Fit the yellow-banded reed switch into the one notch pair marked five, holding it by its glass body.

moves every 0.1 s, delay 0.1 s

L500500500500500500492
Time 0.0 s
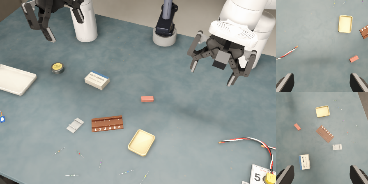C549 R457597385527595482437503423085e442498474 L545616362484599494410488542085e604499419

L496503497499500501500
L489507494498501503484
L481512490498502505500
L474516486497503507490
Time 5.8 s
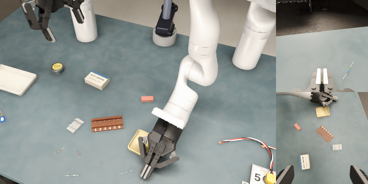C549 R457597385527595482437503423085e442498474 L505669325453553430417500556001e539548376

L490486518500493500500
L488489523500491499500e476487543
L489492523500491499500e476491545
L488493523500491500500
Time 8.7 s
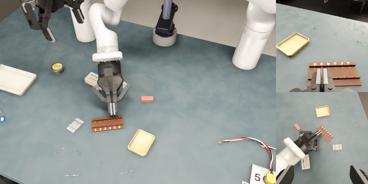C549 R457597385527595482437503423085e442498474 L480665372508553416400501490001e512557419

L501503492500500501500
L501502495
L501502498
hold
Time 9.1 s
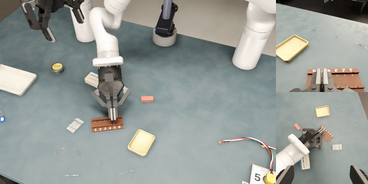C549 R457597385527595482437503423085e442498474 L481666369508553416400500490001e512557418

L500501500
hold
hold
hold
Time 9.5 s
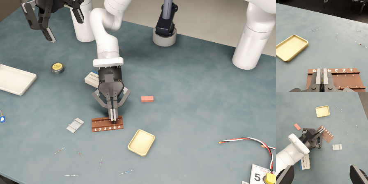C549 R457597385527595482437503423085e442498474 L481666369508553416400500490001e512557418

L500501501
hold
L499502501
L499502500
L500502500
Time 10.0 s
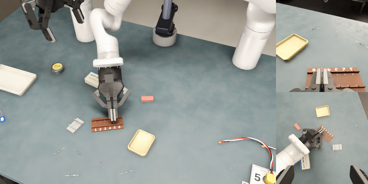C549 R457597385527595482437503423085e442498474 L480667369508553416400500490001e512558418

hold
L501503500
hold
L500504500
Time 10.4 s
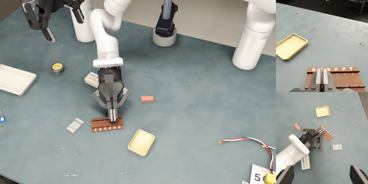C549 R457597385527595482437503423085e442498474 L480667369508553416400499490001e512558418

L500500500500500500500
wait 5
L500499500500500499500
hold
L500499500
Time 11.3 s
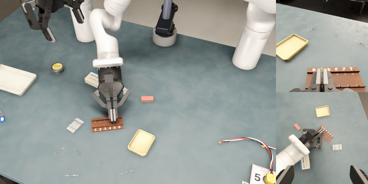C549 R457597385527595482437503423085e442498474 L481667369508553416400500490001e512558418

hold
hold
L501499500
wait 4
L500501500
hold
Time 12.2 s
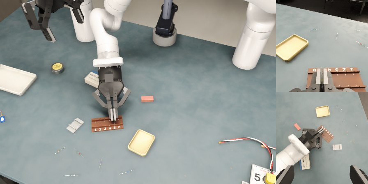C549 R457597385527595482437503423085e442498474 L481667369508553416400500490001e512558418

L500501500
L500501500
L500502500
L500502500
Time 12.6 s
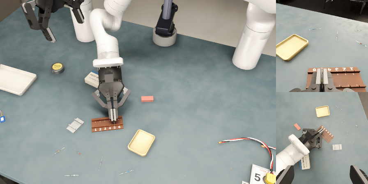C549 R457597385527595482437503423085e442498474 L481667369508553416400500490001e511558418

L500502500
L500502500
L500502500
L500502500
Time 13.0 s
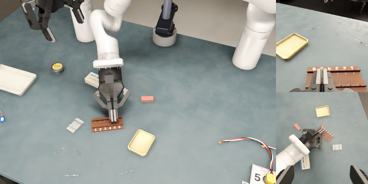C549 R457597385527595482437503423085e442498474 L481668369508553416400500490001e511559418

hold
L500501500
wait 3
L500500500
hold
L500500500500500500510
L500500500500500500507
hold
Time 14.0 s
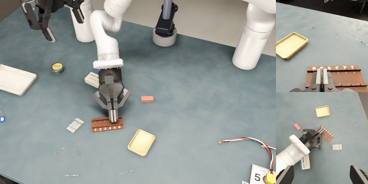C549 R457597385527595482437503423085e442498474 L481668369508553416400500490004e511559418

hold
L500499500
L500497500
L500493500500500500540
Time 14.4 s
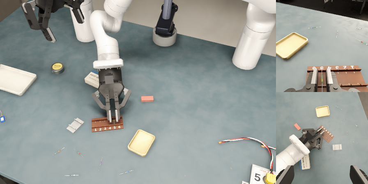C549 R457597385527595482437503423085e442498474 L481668369508553416400500490013e511559418

L500486501500500500540
L500479503501500501540
L498473509505499501535
L498470514510499501500
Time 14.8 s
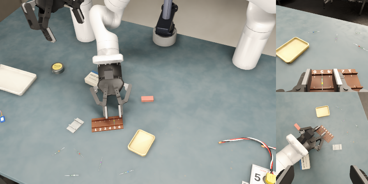C549 R457597385527595482437503423085e442498474 L481661371508554416400500490052e515551418

L497470517514499501500
L498475518517499501500
L497481517518499502500
L497485514516499502500
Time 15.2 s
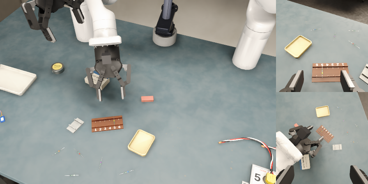C549 R457597385527595482437503423085e442498474 L480649378508571430401500489060e528536411

L498491510512499501500
L499495507509499501500
L500498503
hold
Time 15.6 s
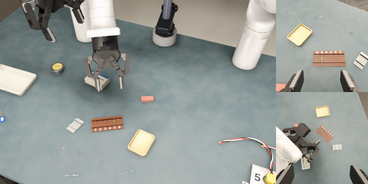C549 R457597385527595482437503423085e442498474 L479645382507582443401500488060e533533406

hold
L500500500
hold
hold
